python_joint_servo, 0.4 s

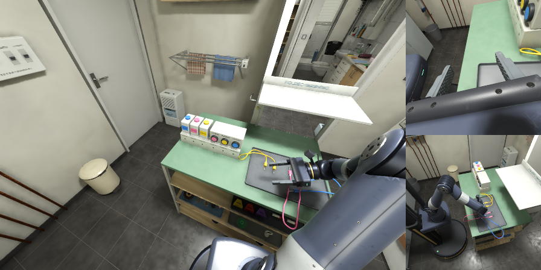R joints 30 41 91 48 95 33, 431 -20 143, -8 90 -44, 99 12 7, 79. Torso joints 498. Base. Camera 21 178 671, 71 22 -67, 30 -95 0
arm.servo_j([0.516, 0.715, 1.589, 0.838, 1.657, 0.583])
arm.gripper.move(0.079)
torso.move(0.498)
base.move(0.000, 0.000, 0.000)

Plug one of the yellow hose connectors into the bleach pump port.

arm.servo_j([0.387, 0.873, 1.310, 0.675, 1.716, 0.559])
arm.gripper.move(0.068)
